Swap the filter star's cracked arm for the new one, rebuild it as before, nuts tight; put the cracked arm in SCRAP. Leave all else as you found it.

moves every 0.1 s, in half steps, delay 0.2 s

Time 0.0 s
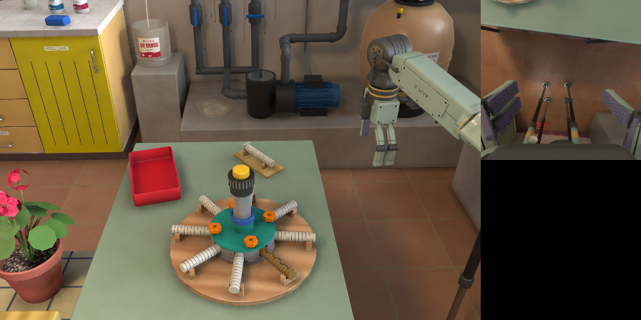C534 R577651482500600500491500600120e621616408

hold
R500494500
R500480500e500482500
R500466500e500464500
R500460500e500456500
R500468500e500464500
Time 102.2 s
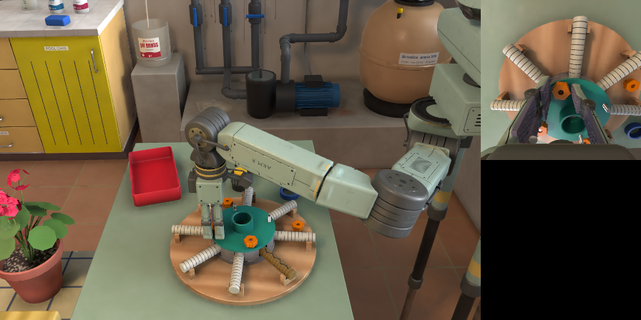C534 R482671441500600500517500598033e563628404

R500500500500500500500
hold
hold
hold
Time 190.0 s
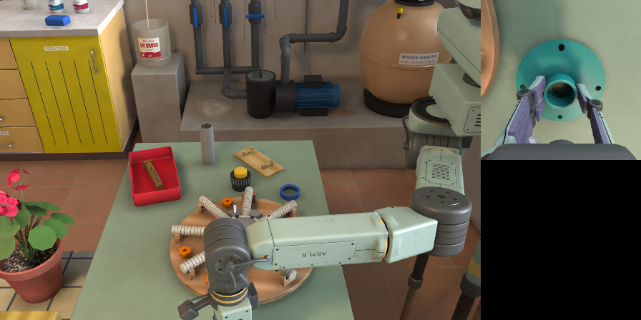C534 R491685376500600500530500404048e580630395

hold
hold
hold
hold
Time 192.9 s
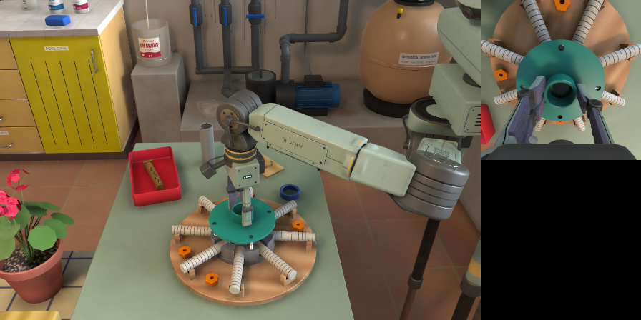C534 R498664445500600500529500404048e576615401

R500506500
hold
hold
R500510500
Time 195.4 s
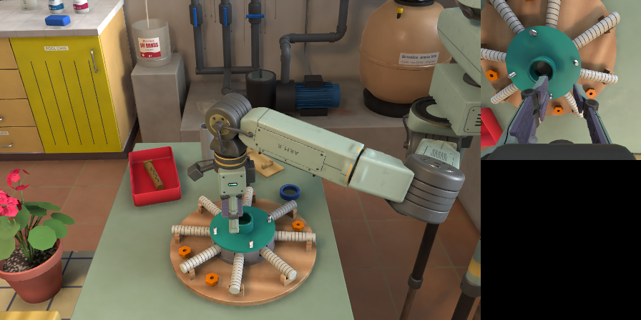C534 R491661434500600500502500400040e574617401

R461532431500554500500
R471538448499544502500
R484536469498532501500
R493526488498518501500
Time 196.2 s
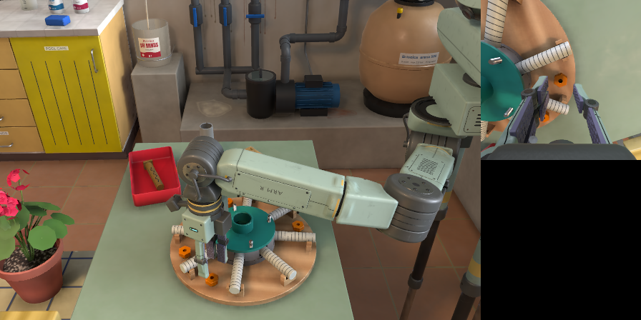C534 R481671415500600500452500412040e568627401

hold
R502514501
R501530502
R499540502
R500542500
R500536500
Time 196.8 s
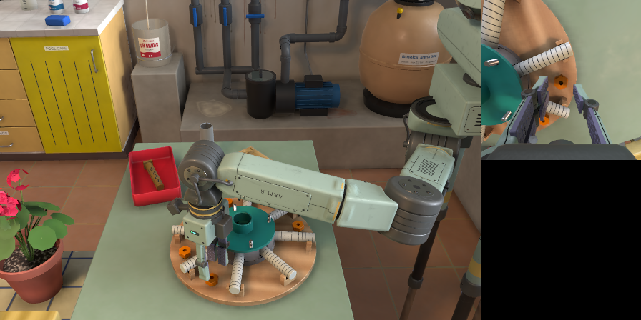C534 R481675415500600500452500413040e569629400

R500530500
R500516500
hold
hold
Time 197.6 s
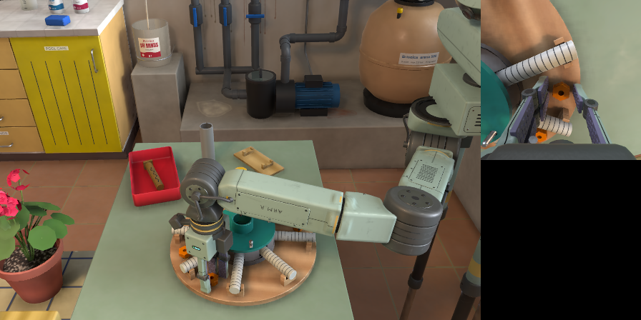C534 R481683415500600500452500413036e569633399

hold
hold
R500500500500500500495
hold
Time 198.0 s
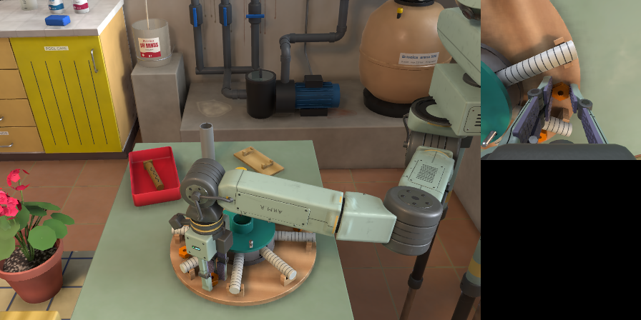C534 R481683415500600500452500413027e569633399

hold
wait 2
R500480500
R500460500
R500446500
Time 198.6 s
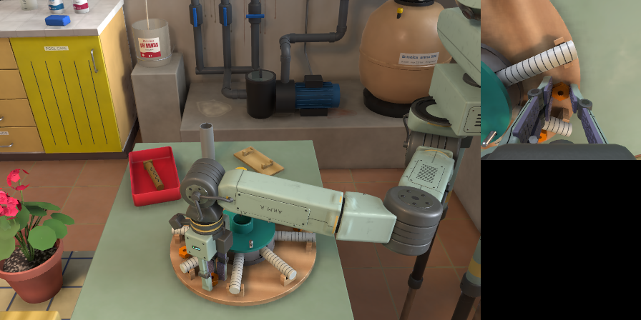C534 R481683415500600500452500413026e569633399

R499442502500498500500
R503442503500484500500
R509448505500464500500
R518464511500434500500
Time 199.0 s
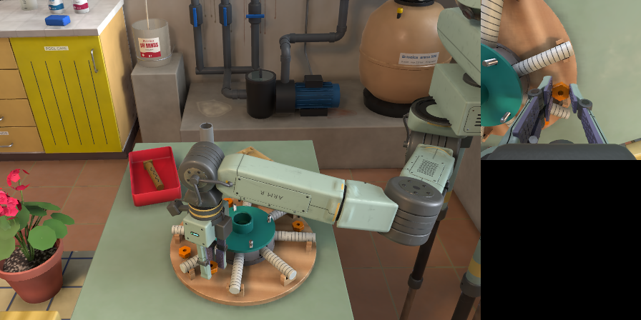C534 R481673415500600500452500412026e568628401

R523480515500408500500
R524488517500396500500
R526492518500392500500
R526494518500394500500
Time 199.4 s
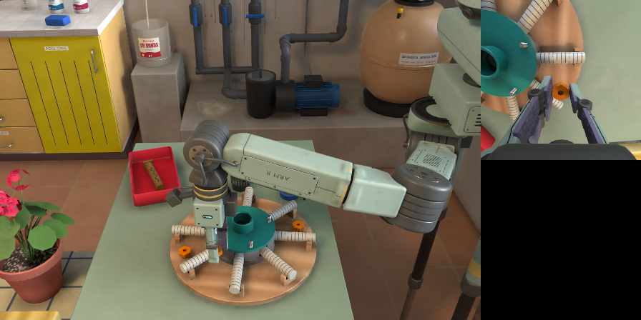C534 R484664417500600500496500400026e571622401

R526494520502394501500
R526492520502396501500
R526492518501392498500e524472503
R526494518501392498500e520494495
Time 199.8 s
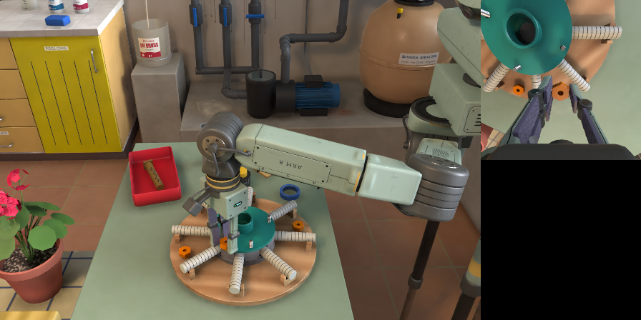C534 R490663421499600500569500428026e577616401

R526496518500392500500e521498493
R526498518500394500500e519506491
R526496520502396501500e518498495
R524502517502398501500e521486500
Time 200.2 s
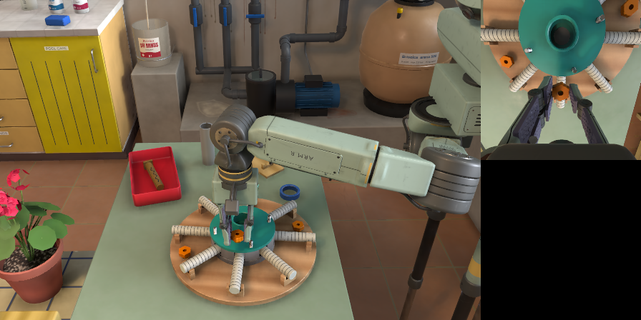C534 R496662425500600499600500500026e582612400

R521506514501412498500e514500495
R516518511501446498500e505520489
R507528506
R504520501
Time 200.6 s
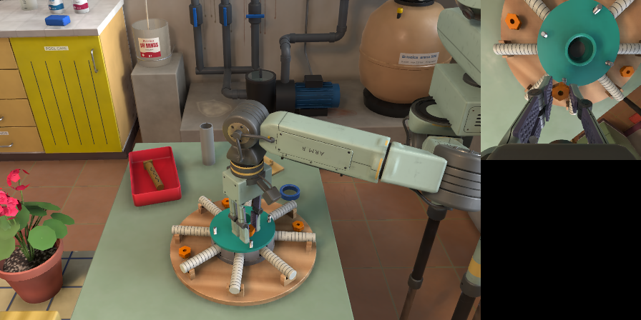C534 R501662429500600500574500567026e586612399

R502506501500500500500
R500500500
hold
hold
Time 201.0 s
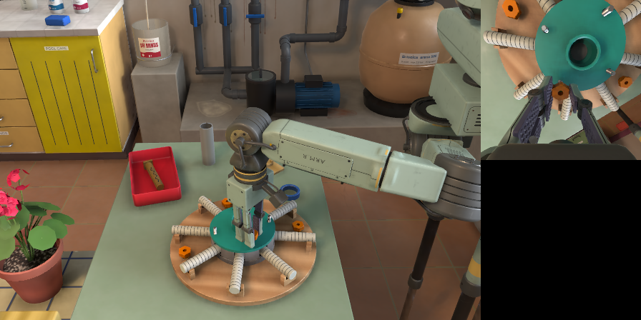C534 R502666430500600500569500572026e586614398

R498504499
R498508501
R498510501
R500508500
hold
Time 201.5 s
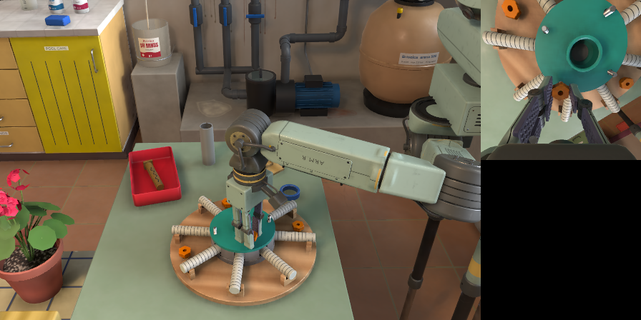C534 R502667430500600500569500572026e586615398

hold
R500500500
hold
R500502500
R500510500
R500516500500508500500
R500512500500548500500
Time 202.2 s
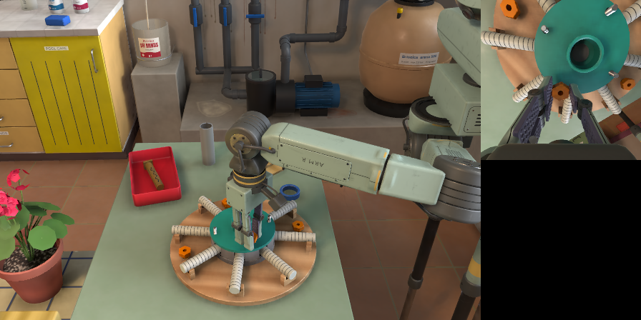C534 R502668430500600500569500572026e586615398

R500504500500592500500
R500502500500616500500
R500502500500618500500
R501502498500616500500
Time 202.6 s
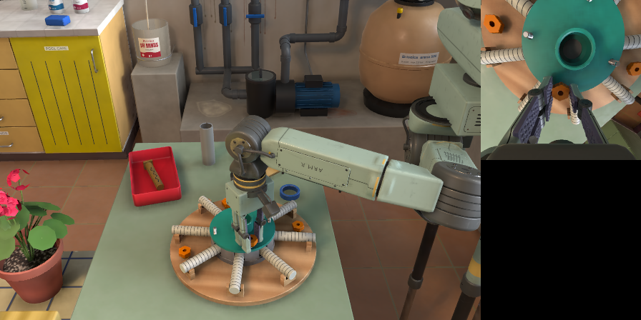C534 R502670430500600500590500544026e585619396

R501502498500618500500
R501502498500620500500e499510498
R501502498500616500500
R501502498500618500500e499512498
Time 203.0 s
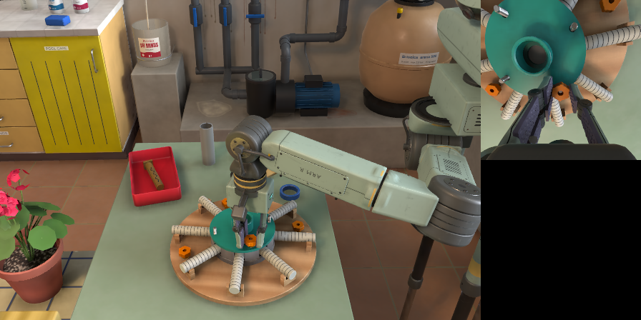C534 R502670430500600500590500457026e584625395

R501502498500618500500e502496501
R499502498500618500500
R499502498500618500500e498504499
R499502498500616500500e501492502
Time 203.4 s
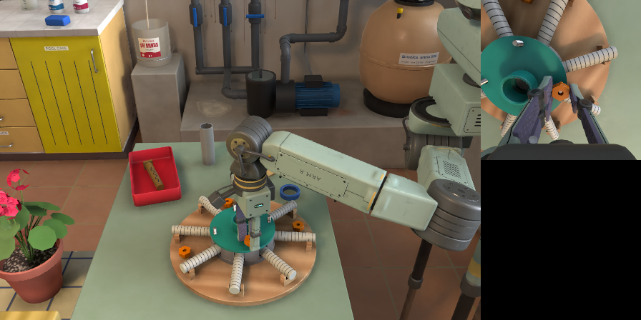C534 R502670429500600500524500403026e584626395

R498502499500618500500
R498502499500620500500e498504499
R498502499500618500500e502494501
R498502499500618500500
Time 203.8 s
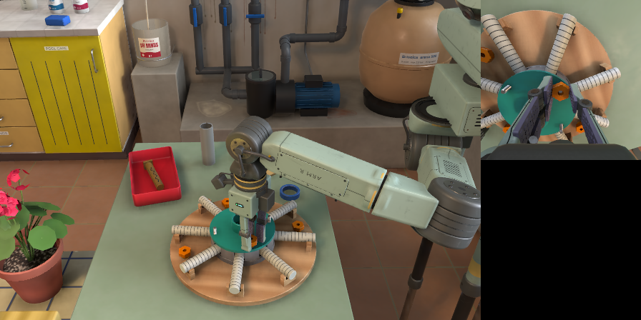C534 R502670429500600500440500420026e584626395

R498502499500616500500e500500500
R498502499500618500500e499494502
R498502499500618500500
R498502499500618500500e500500500
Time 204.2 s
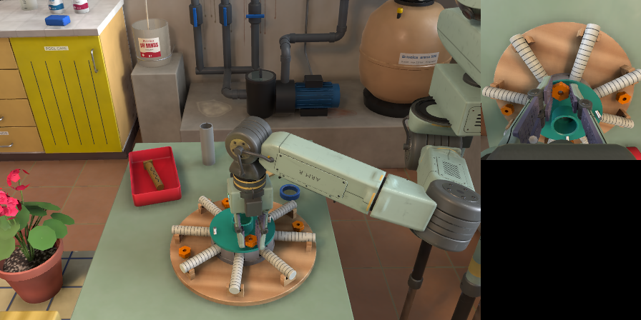C534 R502670429500600500400500496026e583626395

R500502500500616500500e502494501
R500502500499618502500
R500502500500620500500e502496501
R500502500500616500500
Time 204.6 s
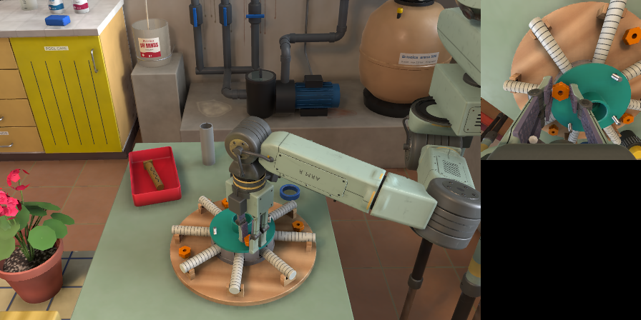C534 R502670429500600500433500575026e583626395

R500502500500610500510e496510499
R500502500500570500507
R500502500500524500500
R499500502500504500500
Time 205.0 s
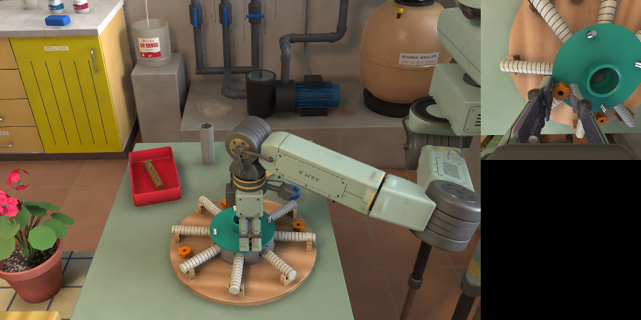C534 R502670430500600500514500599027e583627395

R499500502500492500500
R500500500500450500500
R501500498500406500500
R500498500500386500500
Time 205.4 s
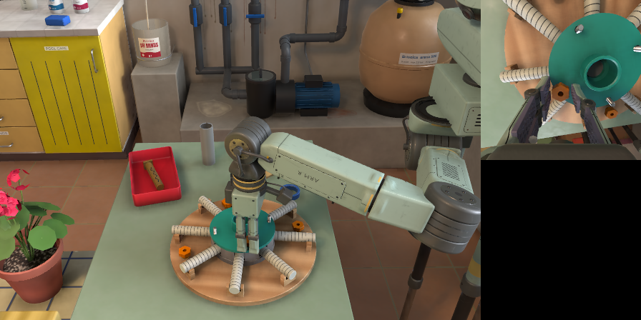C534 R501670430500600500523500597033e583628395

R500498500500382500500
R500500500500382500500
R501500498500382500500e512460510
R500500500500380500500
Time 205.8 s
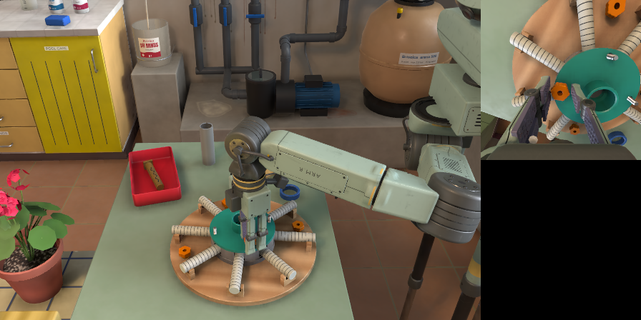C534 R502670430500600500447500585033e584622396

R500500500500378500500e503490503
R500500500500382500500
R500500500500384500500e501506498
R500498500499382502500e501504498
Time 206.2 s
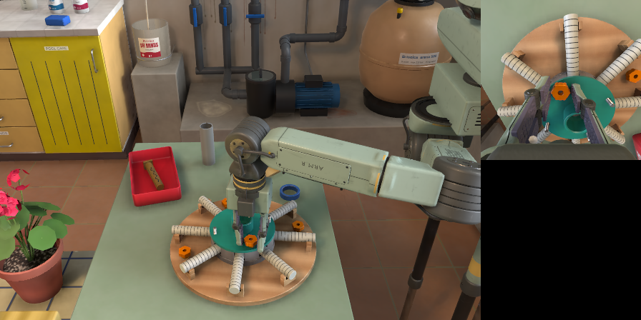C534 R502670430500600500400500510033e586616397

R500500500500380500500e499510496
R500500500500380500500e500500500
R500502500500382500500e500500500
R502500501500382500500e500500500
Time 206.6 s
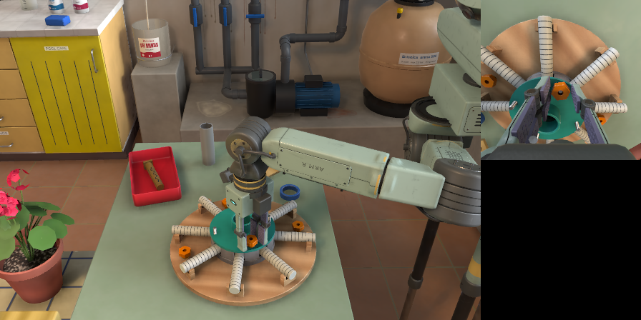C534 R502670429500600500430500429033e586617397

R500500500500382500500e499496502
R500500500500380500500e500502500
R500500500500380500500
R500500500500382500500e498502499
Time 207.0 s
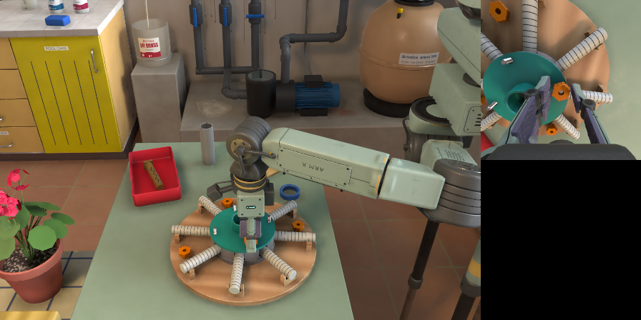C534 R502670430500600500511500401033e586616397

R500498500500390500490
R500500500500430500500
R501500498500476500500
hold
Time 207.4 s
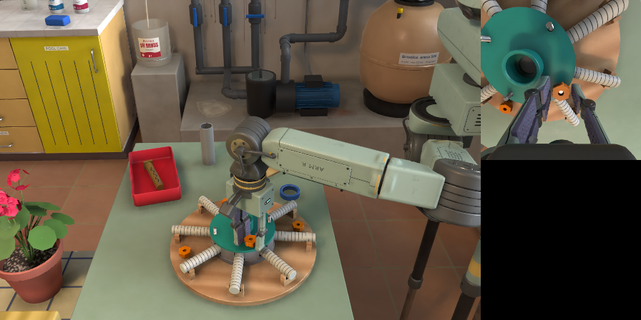C534 R502670430500600500584500446033e586616397

hold
hold
R500500500500500500496
hold
hold
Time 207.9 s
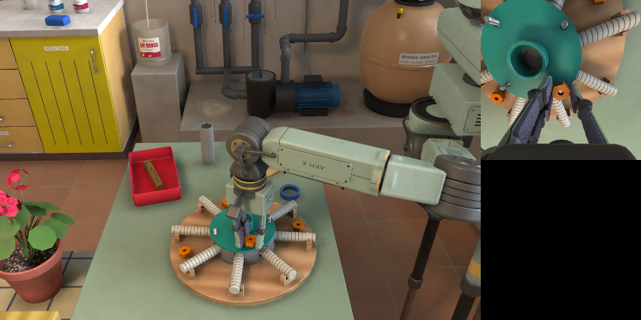C534 R502670429500600500589500455026e586615398

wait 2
R500500500500550500500e496522493
R500502500500600500500
R500502500500618500500
R500502500500618500500
R500502500500620500500
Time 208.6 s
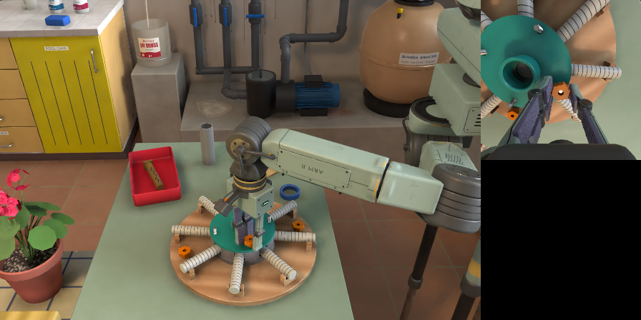C534 R502670429500600500559500419026e585619396

R500502500500618500500
R500502500500620500500e495518496
R500500500500620500500e500500500
R500500500500620500500
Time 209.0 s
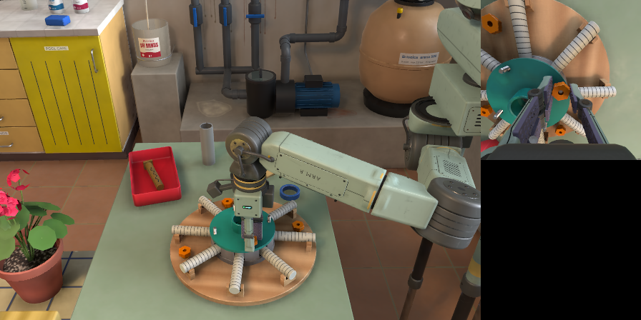C534 R502670429500600500473500404026e584626395

R500500500500620500500e502494501
R500502500500618500500
R500502500500616500500e499510498
R500500500500620500500e504494501
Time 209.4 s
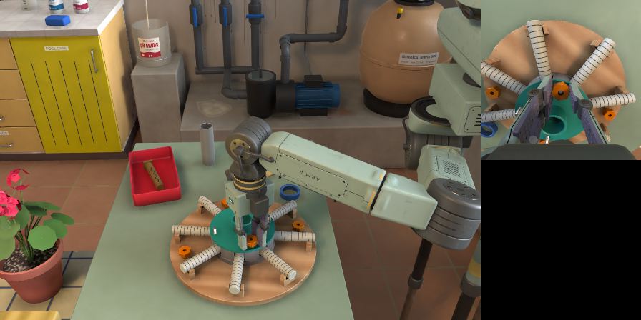C534 R502670430500600500408500461026e584626395

R500502500500618500500
R500502500500622500500e496510499
R500502500500620500500e504492501
R500502500500618500500
